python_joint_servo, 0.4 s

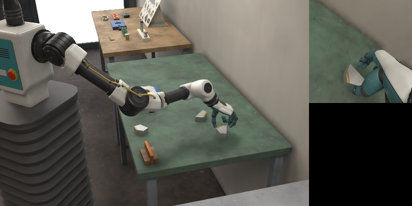R joints 16 48 60 21 -56 44, 419 -696 55, 0 0 -100, 54 -84 0, 55, tips 15 12 124, 23 81 125, 6 81 125, -10 40 66, -22 39 59. Torso joints 440. Base. Camera -918 -1071 918, 77 42 -48, 46 -89 -3
arm.servo_j([0.273, 0.835, 1.043, 0.360, -0.972, 0.774])
arm.gripper.move(0.055)
arm.move_thumb(0.015, 0.012, 0.124)
arm.move_index(0.023, 0.081, 0.125)
arm.move_middle(0.006, 0.081, 0.125)
arm.move_ring(-0.010, 0.040, 0.066)
arm.move_little(-0.022, 0.039, 0.059)
torso.move(0.440)
base.move(0.000, 0.000, 0.000)

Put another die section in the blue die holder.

arm.servo_j([0.279, 0.825, 1.025, 0.349, -0.958, 0.769])
arm.move_thumb(0.015, 0.012, 0.125)
arm.move_little(-0.022, 0.039, 0.060)
